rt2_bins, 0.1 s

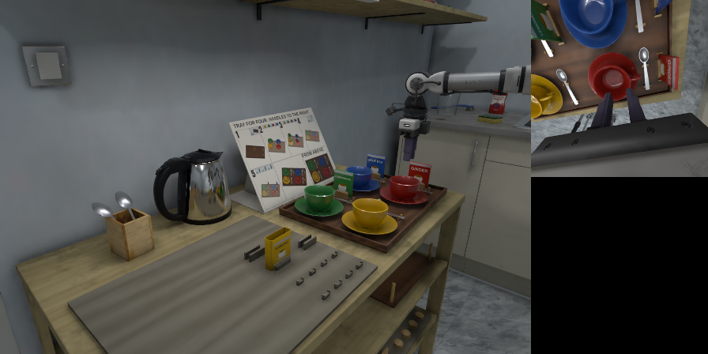R 750 -173 155, 0 0 -100, 34 -94 0, 24. Base. Camera 47 716 461, 83 -44 -34, -47 -88 -1

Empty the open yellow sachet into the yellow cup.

0 128 128 128 128 128 128 198 123 143 128
